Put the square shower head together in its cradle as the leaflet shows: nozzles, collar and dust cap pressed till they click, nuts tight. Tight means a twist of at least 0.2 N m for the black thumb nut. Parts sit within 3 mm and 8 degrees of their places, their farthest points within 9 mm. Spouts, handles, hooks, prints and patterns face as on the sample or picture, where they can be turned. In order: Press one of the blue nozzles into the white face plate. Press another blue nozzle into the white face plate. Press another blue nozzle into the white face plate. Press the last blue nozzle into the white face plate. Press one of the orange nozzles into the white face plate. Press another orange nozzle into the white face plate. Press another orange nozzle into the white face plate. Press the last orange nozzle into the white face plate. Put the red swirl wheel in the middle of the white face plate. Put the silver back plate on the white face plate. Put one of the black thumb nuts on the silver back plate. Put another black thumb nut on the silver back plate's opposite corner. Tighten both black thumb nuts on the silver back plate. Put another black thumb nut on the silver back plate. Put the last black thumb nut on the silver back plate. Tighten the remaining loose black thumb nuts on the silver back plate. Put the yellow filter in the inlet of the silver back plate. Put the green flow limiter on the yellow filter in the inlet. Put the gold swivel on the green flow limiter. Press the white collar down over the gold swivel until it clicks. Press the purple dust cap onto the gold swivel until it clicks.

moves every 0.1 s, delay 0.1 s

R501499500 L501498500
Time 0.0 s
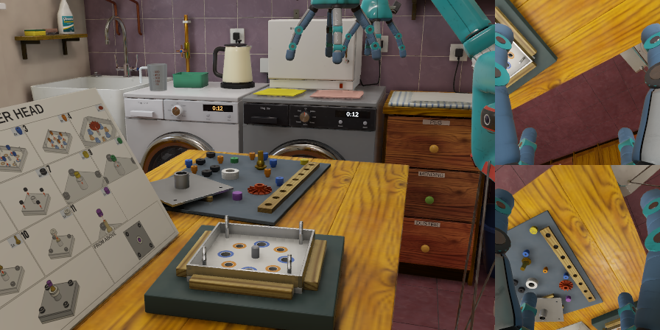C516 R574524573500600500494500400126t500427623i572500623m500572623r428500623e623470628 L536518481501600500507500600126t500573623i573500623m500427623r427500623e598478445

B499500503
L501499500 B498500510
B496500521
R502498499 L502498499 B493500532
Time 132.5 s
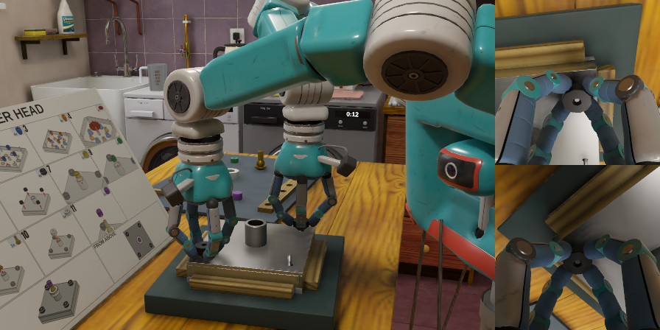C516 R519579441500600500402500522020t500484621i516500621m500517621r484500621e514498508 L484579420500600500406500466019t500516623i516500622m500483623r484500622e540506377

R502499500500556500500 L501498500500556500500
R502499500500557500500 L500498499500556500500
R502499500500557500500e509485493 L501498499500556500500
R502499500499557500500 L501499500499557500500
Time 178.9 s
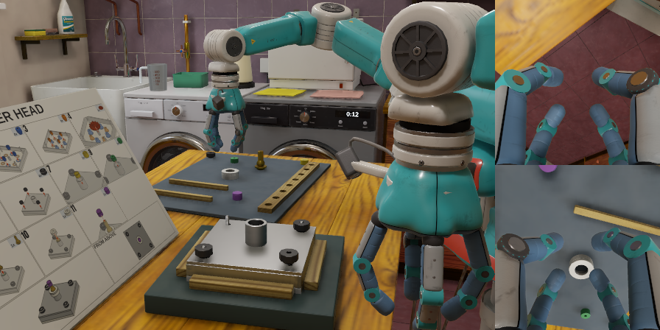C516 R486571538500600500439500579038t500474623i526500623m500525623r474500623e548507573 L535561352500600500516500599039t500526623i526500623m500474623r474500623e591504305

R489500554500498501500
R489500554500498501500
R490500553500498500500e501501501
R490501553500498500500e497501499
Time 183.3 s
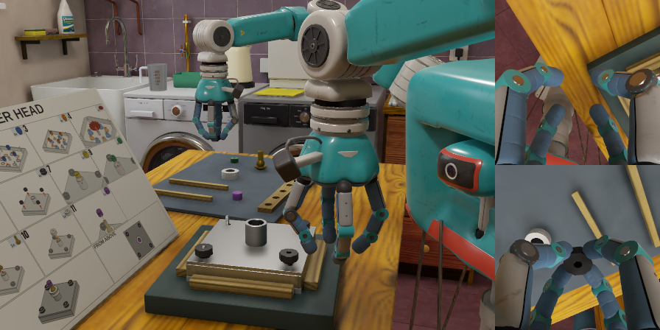C516 R481565534500600501401500511018t500485622i516500622m500516622r484500622e545505570 L523562386500600500400500494038t500525623i526500623m500474623r474500623e565493328

R506499447500484499500 L497499513500482501500
R506498446499484500500 L496498512500482501500
R507498446499484500500e479490475 L496499512500481500500
R507498447500484500500 L497499512500481500500
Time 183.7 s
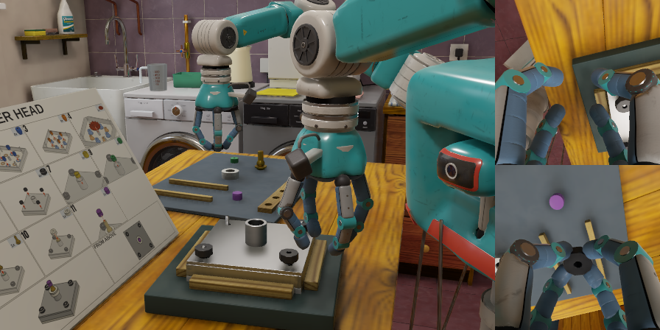C516 R483565510500600500401500487018t500485622i516500622m500516622r484500622e536502562 L521562391500600500406500467038t500525623i526500623m500474623r474500623e562491332

R506498447500484500500 L497499513500481500500
R506499447500484500500 L496499512500482500500
R506499447500483500500e479494464 L496499512500482500500
R507498446500483500500e481494461 L497498512501481500500
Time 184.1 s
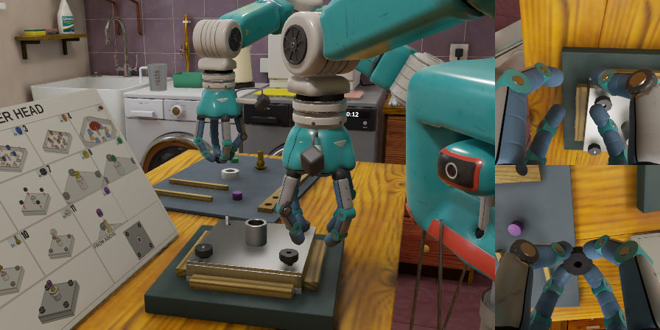C516 R486565487500600500407501464018t500485622i516500622m500516622r484500622e527499549 L519563396500600500418500442038t500525623i526500623m500474623r474500623e559489338

R507498446499484500500e482497460 L497498512501482501500e497493515
R506498446499484500500e484498459 L496499513500482501500
R506498448500484501500 L496499513500481500500
R506500450500484501500 L496499512500481500500
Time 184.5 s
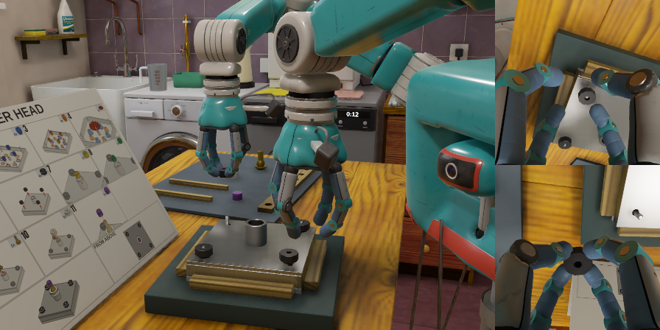C516 R488565464500600500419500442018t500485622i516500622m500516622r484500622e519497531 L517563402500600500437500422038t500525623i526500623m500474623r474500623e558487344

R506503455500486500500 L497499512500482500500
R504509471500491500500 L497499513500482500500
R502514487 L497500511500481500500
R501510497 L498501510500481500500
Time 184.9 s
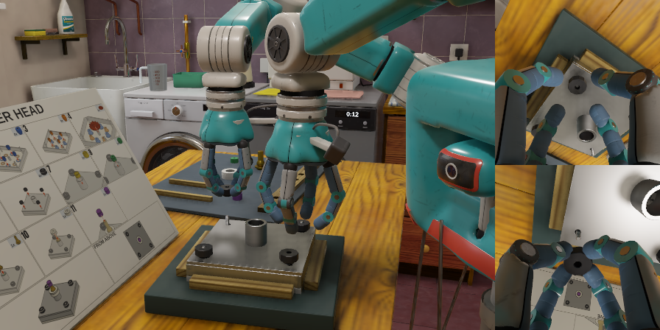C516 R490568447500600501430500429018t500485622i516500622m500516622r484500622e514499515 L515563407500600500462500408038t500525623i526500623m500474623r474500623e556485350

R501502500499500500500 L498503510500482501500
L498507510501484501500
L497512510501487500500
L497516507500493500500
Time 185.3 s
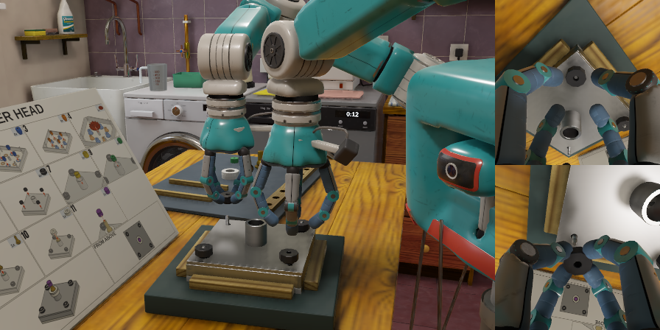C516 R490570447500600500430500429018t500485622i516500622m500516622r484500622e513501515 L514566411500600500486500401038t500525623i526500623m500474623r474500623e554485355

L499518504
L501511502500500500500
R501499500
hold
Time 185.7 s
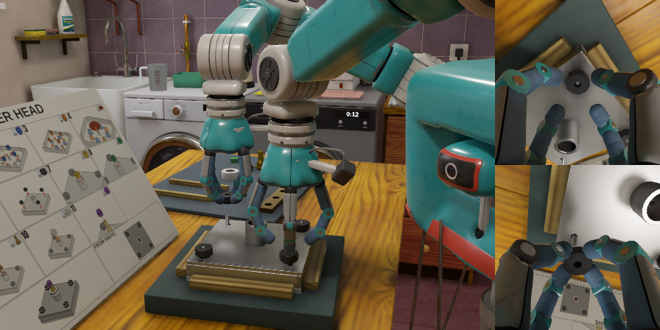C516 R490570447500600500430500429018t500485622i516500622m500516622r484500622e513501515 L513572412500600500490500400038t500525623i526500623m500474623r474500623e552487359

hold
L501499500
R501500501 L501501500
R501502501 L500503500
R501504501 L500504500
R501504501 L500505500
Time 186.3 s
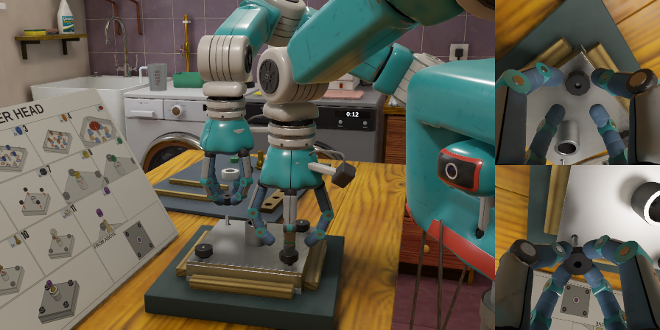C516 R490571447500600500430500429018t500485622i516500622m500516622r484500622e513501515 L513573412500600500490500400038t500525623i526500623m500474623r474500623e551488359

R501503502 L501505501
R501503501 L501504501
R501503501 L501504501
R501503500 L501505500
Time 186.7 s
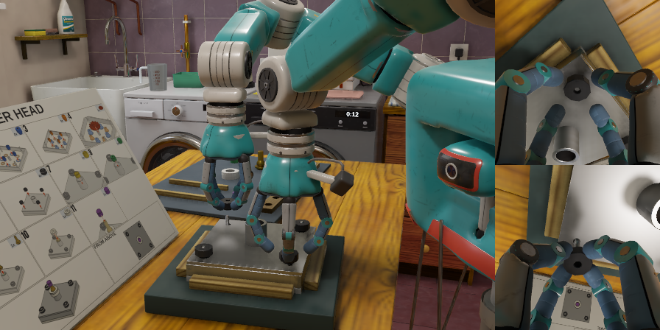C516 R490573448500600500430500429018t500485622i516500622m500516622r484500622e513502515 L513575413500600500490500400038t500525623i526500623m500474623r474500623e550489359

R500502500 L501505500
R501503500 L501504500
R501503501 L501503500
R501504501
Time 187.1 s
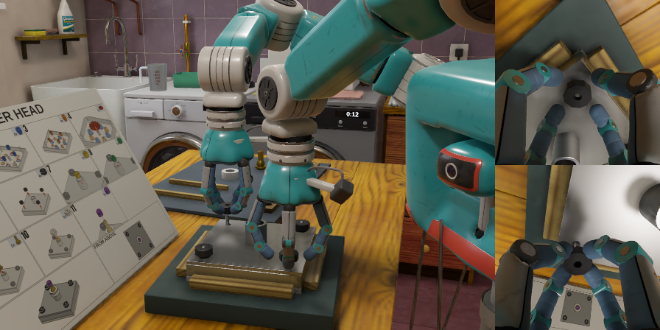C516 R490575448500600500430500429018t500485622i516500622m500516622r484500622e512503515 L513578413500600500490500400038t500525623i526500623m500474623r474500623e549490359

R501504500 Lt500497500i498500500m500502500r502500500
R501504500e500499497 Lt500489500i490500500m500511500r511500500
R501504500 Lt500496499i496500499m500505499r505500499
R501503500 Lt500498500i499500500m500501500r501500500
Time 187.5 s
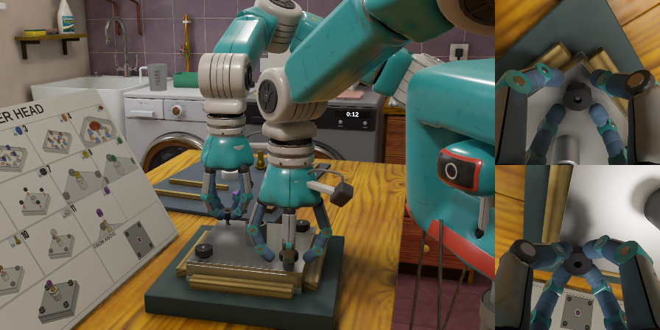C516 R490578448500600500430500429018t500485622i516500622m500516622r484500622e512504515 L513579413500600500490500400032t500522623i524500623m500476623r476500623e549490359

Lt500499500i495500500m500505500r505500500
Lt500501500i497500500m500504500r504500500
Lt500501500i496500500m500505500r505500500
Lt500498499m500502499r502500499
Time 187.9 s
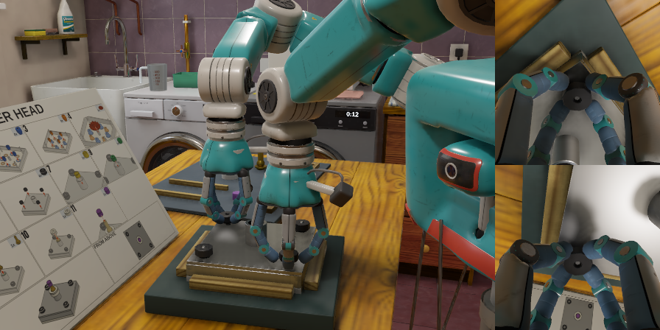C516 R490579448500600500430500429018t500485622i516500622m500516622r484500622e512504515 L513579413500600500490500400024t500519623i519500623m500481623r482500623e549490359

R502498500500508500500t500514493i479500488m500478488r521500488 L501499500500508500500t500490497i489500495m500512495r512500495
R502498500500528500500t500513493i480500489m500480489r520500489 L501499500500528500500t500485493i480500489m500520489r520500489
R502499500500545500500i481500489r519500489 L501499500500545500500t500485492i479500487m500521487r522500487
R502499500500553500500i482500490r519500490e504490494 L501498500499552500500t500487493i480500489m500520488r520500488
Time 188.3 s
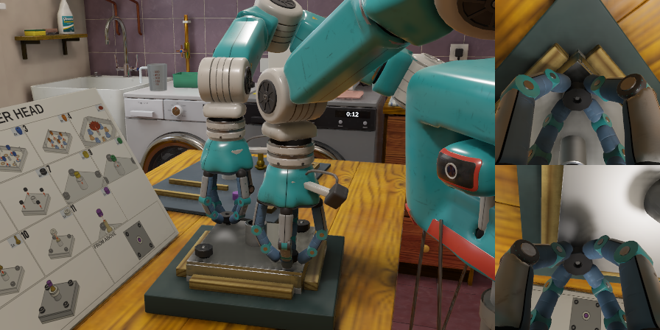C516 R490579448500600500418500442018t500485622i516500622m500517622r484500622e512503514 L513579413500600500473500404019t500517623i517500622m500484623r484500623e549492358

R502499500500554500500t500512494m500481490r518500490 L501498500499553500500i481500490m500519489r519500489
R502499500500553500500 L501498500500553500500
R502499500500553500500i483500490e505489493 L501498500500553500500t500488494i482500491m500518490r518500490
R502499500500553500500i483500491 L501498500500553500500
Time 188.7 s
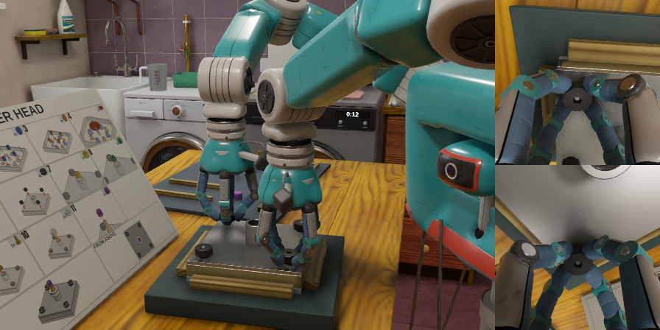C516 R490579448500600500401500516019t500485622i516500622m500517622r484500622e514499512 L513579413500600500413500451019t500516622i517500622m500484622r484500622e546498354

R502499500500554500500t500511494 L501498499499553500500
R502499500500553500500e507488491 L501498500499552500500e498508495
R502499500500553500500 L501498500500553500500
R503499500500554500500 L500498499500554500500
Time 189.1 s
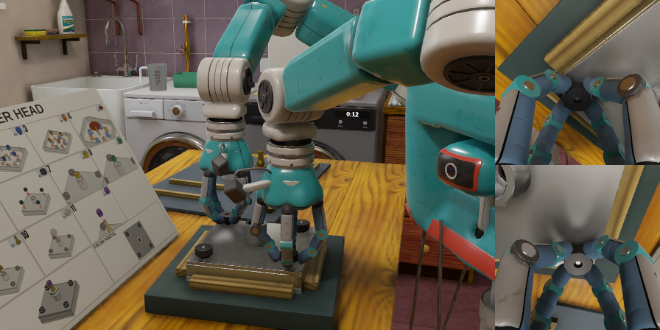C516 R490579448500600500441500581019t500485622i516500622m500517622r484500622e517494509 L513579413500600499403500526019t500516622i517500622m500484622r484500622e545502351

R503499500500553500500m500482490r517500491e508488490 L500498500500553500500
R503499500500553500500 L500498500500553500500
R503499500500554499500e509487487 L501498500500553500500
R503499500500554499500 L500499500499553500500
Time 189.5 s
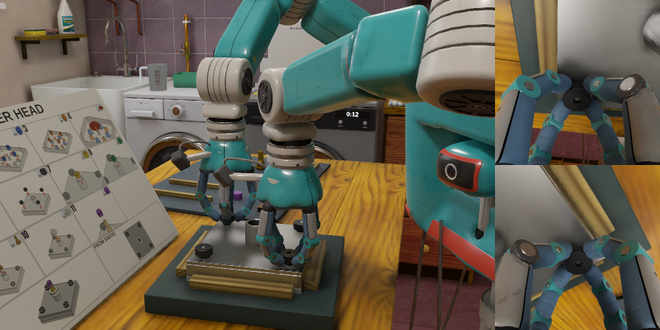C516 R490579448499600500515500599019t500484622i516500622m500516622r484500622e520489505 L513579413500600500450500587019t500516622i516500622m500484622r484500622e544507349

R503499500500554500500 L500499500500553501500
R503499500500554500500e506494492 L500498500500553500500e499506497
R503499500500553500500e501499498 L501498500500553500500
R503499500500553500500e500500500 L501499500499553500500
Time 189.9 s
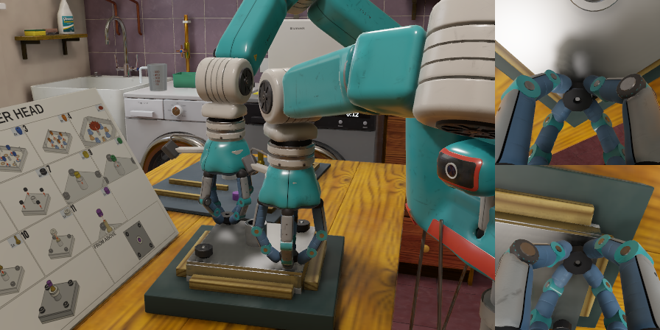C516 R490579448499600500581500559019t500484622i516500622m500516622r484500622e523485500 L513579413500600500526500597019t500516622i516500622m500484622r484500622e543511348

R503499500500553499500e501499498 L501499500500553500500
R503499500500553499500e500501499 L501499500499553500500
R503499500500554500500e499502501 L501499500499553500500
R503499500500553500500e499501501 L501499500499553500500
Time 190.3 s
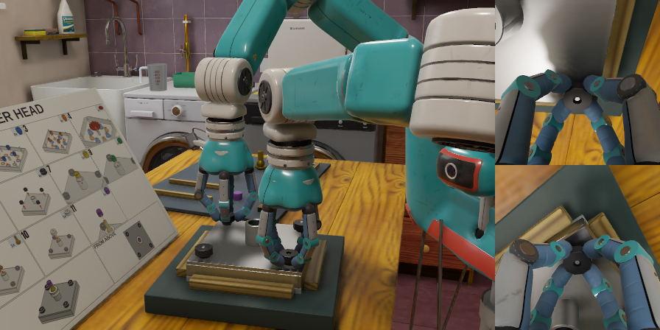C516 R490579448500600500599500485019t500484622i516500622m500516622r484500622e523485500 L513579413500600500587500550019t500516622i517500622m500484622r484500622e542514347

R503499499500553500500e499501500 L501499500500553500500
R503499499500553499500e500500499 L501499500500553500500
R503499500500553499500t500508496i490500495m500490495r511500495e500500498 L501498500500553500500t500493497i489499495m500511495r511499495
R503499499500554500500t500501499i498500499m500498499r502500499 L501499500499553500500t500499499i498500499m500502499r502500499
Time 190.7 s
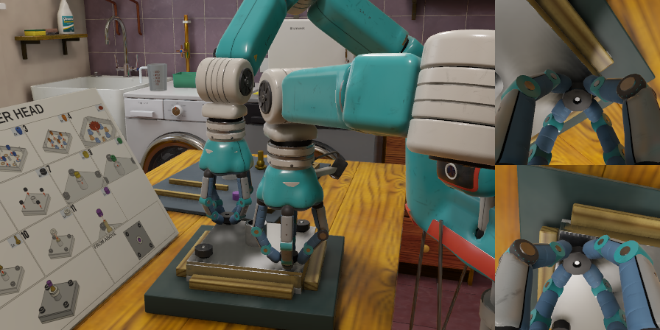C516 R490579448500600500559500420019t500484622i516500622m500516622r484500622e523485500 L513579413500600500597500474019t500516622i517500622m500484622r484500622e542517346

R503499499500538500500t500499500i501500500m500501500r499500500 L501499500499537500500t500501500i501500500m500499500r499500500
R503499499500497500500t500497500i503500500m500502500r498500500 L501499500500497500500t500502500i502500500m500498500r498500500
R502500500500463500500t500497500i504500500m500503500r498500500 L501499500500463500500t500503500i503500500m500497500r497500500
R501499501500449500500t500495499i507500500m500506500r496500499 L501499500500449500500t500506500i505500500m500494500r493500500
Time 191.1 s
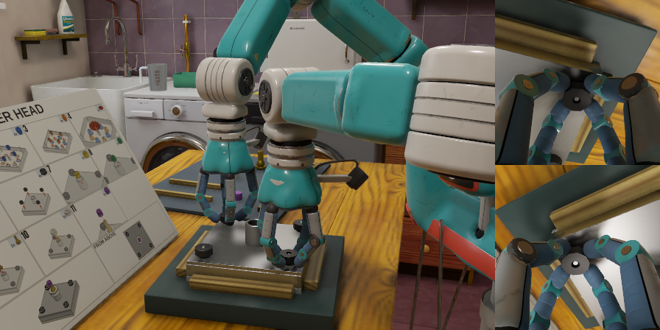C516 R490579448500600500520500402023t500481623i517500622m500517622r481500623e524484498 L513579413500600500577500437023t500518623i519500623m500482623r482500623e541519346

R501498500500447500500t500495500i506500501m500506501r495500500 L501498500501446501500t500507500i506500500m500493500r493500500e502490501
R501498500500447500500i505500501m500505501r495500500 L501498501501446501500t500504500m500495500
R500499500500447500500r497500501 L501498500500446500500i503500500
R500499501500447500500r499500500 L501499500500447500500i501500500
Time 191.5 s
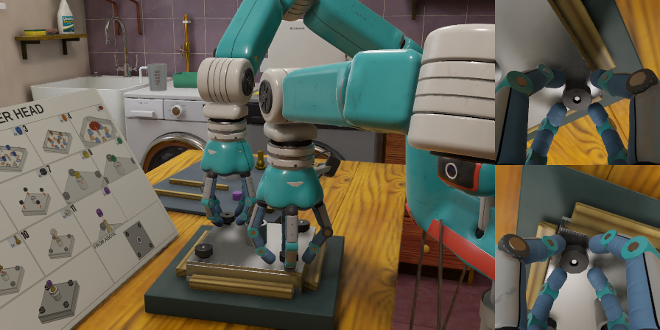C516 R491579448500600500582500443034t500476623i523500623m500523623r476500623e520489504 L513579413499600500600501508036t500525623i524500623m500476623r476500623e542515346

R500498500500447500500i501500500m500501500 L501499500501447500500
R501498500500447500500 L501498500501447501500
R501499500500448500500m500501500 L501498500500447501500e502490503
R501499501500447500500 L501498501500447500500
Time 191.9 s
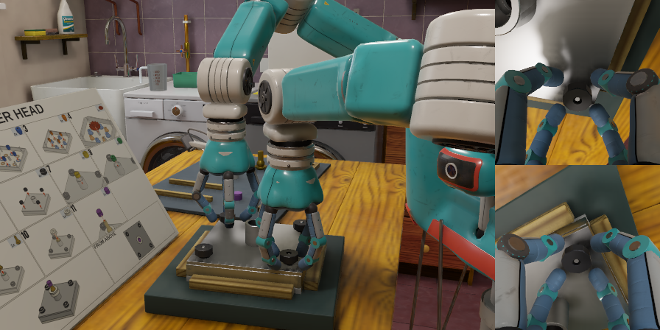C516 R490579448500600500598500518036t500476623i525500623m500524623r475500623e516495509 L513579413500600500565500576036t500525623i525500623m500475623r475500623e542513347

R500498501500447500500 L501498501501447500500
R501498500500447500500e496509506 L501498500501447501500
R501499500500448500500 L501499499500447500500e502490504
R501499500500448500500 L501499500500447500500
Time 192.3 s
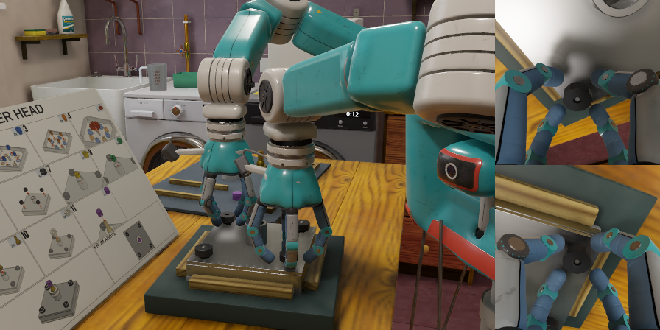C516 R490579448500600500557500582036t500475623i525500623m500525623r475500623e514499512 L513579413500600500492500600037t500525623i525500623m500475623r475500623e543509348

R501499501500448500500 L501499501500447500500
R500498500500447500500 L501498501501447501500
R501498500500447500500e497508504 L500498500501447501500e503488505
R501499500500447500500 L501498500500446500500
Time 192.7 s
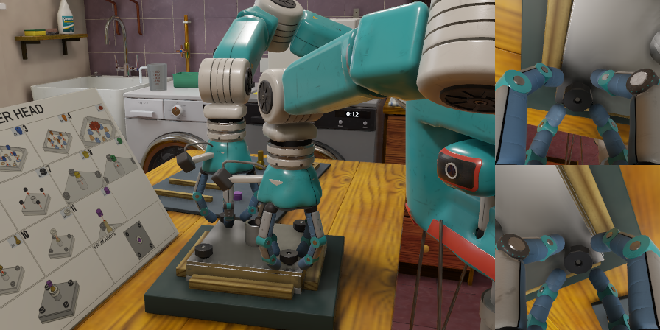C516 R490579448500600500483500599036t500475623i525500623m500525623r475500623e512504514 L513579413500600500424500565037t500525623i525500623m500475623r475500623e544505350

R501499500500447500500 L501498500500447500500
R501499500500447500500 L501499500500447500500
R500498500500447500500e498507503 L501499500501447500500
R501498501500448500500 L501498501501447501500
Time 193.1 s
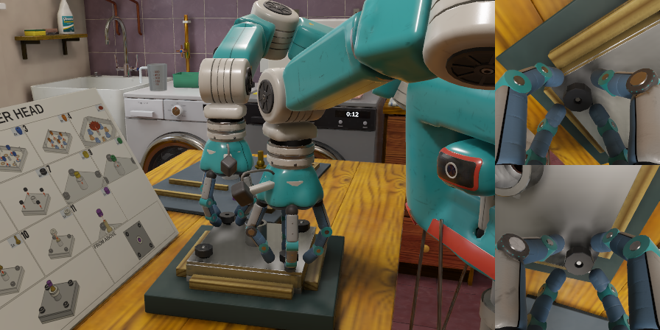C516 R490579448500600500418500558036t500475623i525500623m500525623r475500623e511508516 L513579412500600500400500491037t500525623i525500623m500475623r475500623e545500352

R501498500500448500500 L501498501500447501500e505485510
R501499500500447500500 L501498501500447500500
R501499501501447500500 L501498500501447500500
R501499500501447501500e499504501 L501499500501447500500
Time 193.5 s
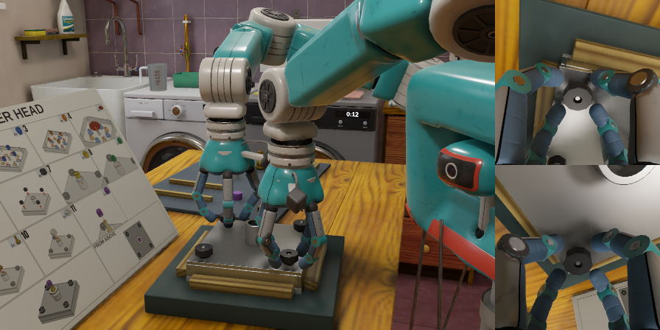C516 R490579448500600500401500484036t500475623i525500623m500525623r475500623e510511517 L513579413500600500436500423037t500525623i525500623m500475623r475500623e547495356

R501498500500447500500t500504500i495500500m500496500r504500500 L501499500500447500500t500496500i495500500m500504500r504500500
R501498500500447500500 L500498500500447500500
R500499501500455500500t500504500m500495500r504500500 L500498500500455500500m500504500r504500500
R500499500500476500500t500504500i495500500m500495500r504500500 L501498500501475500500t500496500i495500500m500504500r505500500
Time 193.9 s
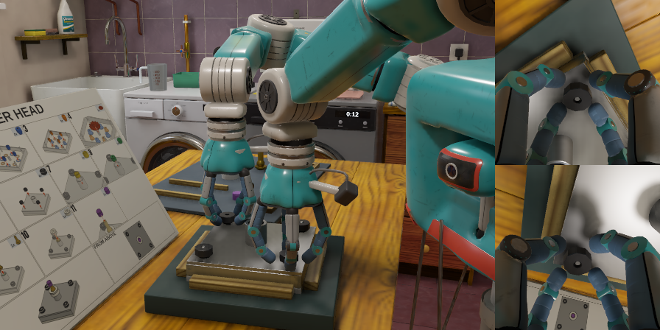C516 R490579448500600500442500419031t500478623i522500623m500523623r477500623e509514518 L513579413500600500509500400032t500522623i522500623m500477623r477500623e549490360

R501498500500493500500t500504500i495500500m500495500r504500500 Li495500500m500504500
Rt500504500i495500500m500495500r504500500 Lt500496500i495500500m500504500r505500500
Rt500504500i495500500m500495500r505500500 Lt500496500i499500500m500505500r505500500
R501499500500509500500t500499500i499500500m500500499r502500500 L500499501499509500500t500499500i498500499m500501499r502500499
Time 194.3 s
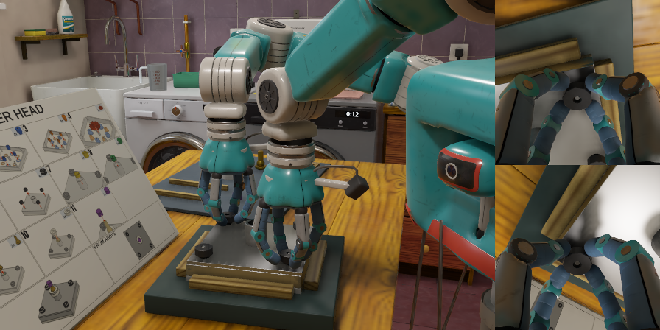C516 R490579448500600500460500408023t500482623i518500623m500519623r481500623e509515518 L513579412500600500531500405024t500519623i519500624m500481623r481500623e550488361

R501499500500530500500t500504498i492500496m500492496r507500497 L500499501499530500500t500495497i490500495m500508496r509500496
R501499500500548500500t500509495i485500492m500485492r514500493e502492498 L501500500500548500500t500491495i484500492m500514493r514500493
R501499500500555500500t500510495i485500491m500484492r515500492 L501499499500555500500m500512494r513500494
R501498500500556500500m500485493 L501498500499557500500m500511495r511500494
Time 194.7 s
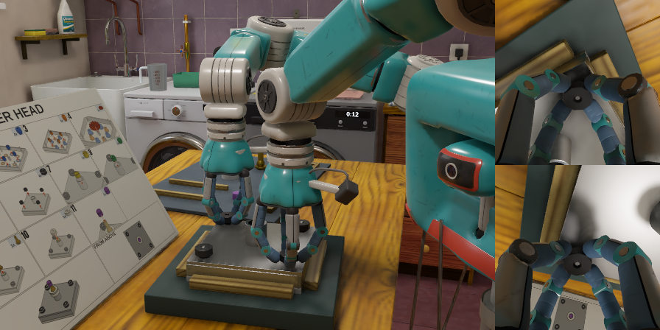C516 R490579448500600500428500430020t500484622i516500623m500517623r483500623e509513518 L513579413500600500492500400020t500517622i517500623m500484622r484500622e549491359

R501498501500556500500t500508496i486500493e503490498 L501498500499556500500t500491496i485500493m500513494r513500493
R501498501500556500500t500509496i485500493m500485493 L501498500500556500500t500492496i487500494m500510495r511500494e496511492
R501498501500556500500t500510495i483500491m500483491r516500491 L501498500500556500500i486500493m500511495r512500494
R501498501499556500500t500511494i481500489m500481489r518500490 L500499500499556500500
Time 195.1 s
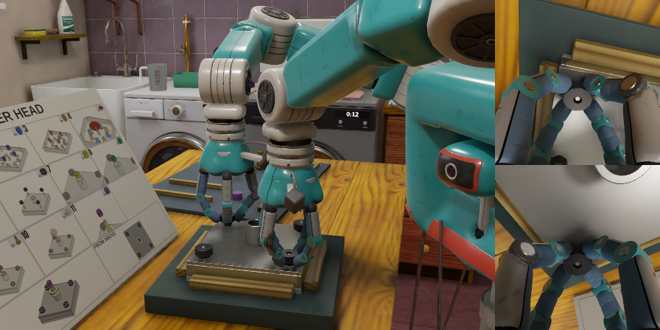C516 R490579448500600500400500506019t500484622i516500623m500517623r483500622e510509516 L513579413500600500421500439020t500517622i516500622m500484622r484500622e547497354

R502498501500556501500 L500499500500556500500i487500494m500510496r511500495
R502498501500557500500m500481490r517500491 L500498500500557500500i486500493m500511495r512500494
R502498501500557500500e504489496 L501499500500557500500t500490495i484501492m500514493r514501493
R502498501500556500500 L501499500500556501500t500489495i482501491m500516492r516501492
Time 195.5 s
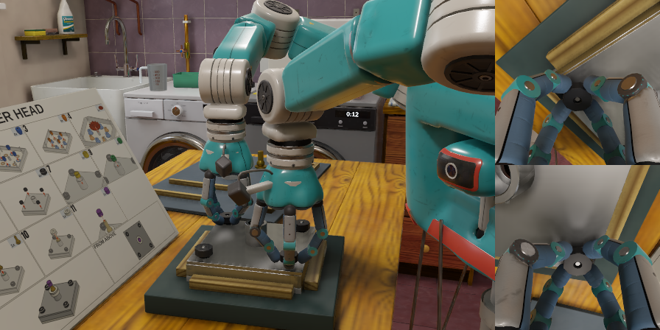C516 R490579448500600500438500578019t500484622i516500623m500516622r484500622e511507515 L513579413501600500402500518020t500517622i516500622m500483622r484500622e545503351

R502498500500557500500 L501498500500556501500t500489494i481501490r517501491e498508496
R503498500500556500500 L500499500499556500500t500492496i486501494m501511495r513501494
R503498500499556500500 L500499500499557500500t500491495i486501493m501512494r514501493
R503498500500556500500e505489495 L501499500500556500500t500490495i484501492m501514493r515501492
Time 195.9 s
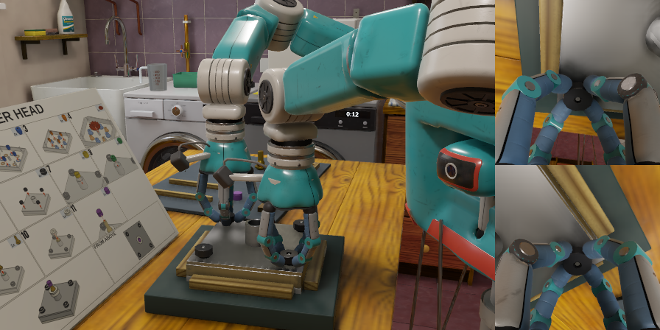C516 R490579448500600500516500599019t500484622i516500623m500516622r484500622e513502513 L513579413500600500447500585019t500517622i516500622m500484622r484500622e544507349

R503498500500556500500 L501499500500556500500t500488494i482501490m501516492r517501491
R503498500500557500500e506487492 L501499500499556500500i482501490r517501491
R503498500499557500500 L501499500499557500500i482501490r517501491
R503498499500556500500 L501499500500557500500t500490495i484501492m501513494r515501493
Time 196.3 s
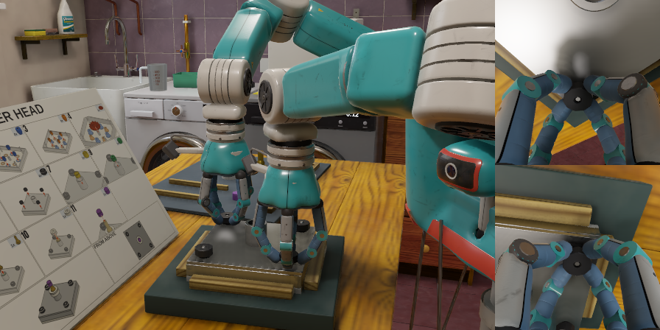C516 R490579448500600500584500555019t500484622i516500623m500516622r484500622e515497511 L513579413500600500527500596019t500517622i516500622m500484622r484500622e543511347

R503499499500556499500e507487489 L501499500500556499500t500492497i488501494m501509496r511501495e499507499
R503498499500556499500 L501499500499556500500i487501494r511501495
R503498499500556500500 L501499500499556500500t500492496i487501494r511501495
R503499499500557500500 L501499500500557500500i487501494r512501495
